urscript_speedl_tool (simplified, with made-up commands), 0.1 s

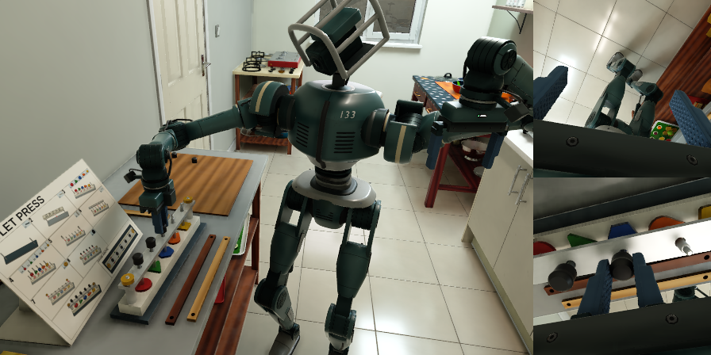R -272 599 840, 0 100 0, 19 0 98, 23. L 402 316 687, 0 100 0, -100 0 -7, 110. Base. Camera 740, 1 47 88, 100 -3 0

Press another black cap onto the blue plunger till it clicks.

right: speedl(in_tool([0.000, 0.000, 0.000, 0.00, 0.00, 0.00]), a=5)
right: rq_move(175)
left: speedl(in_tool([0.000, 0.000, 0.000, 0.00, 0.00, 0.00]), a=5)
left: rq_move(0)
set_base([0.000, 0.000, 0.00])
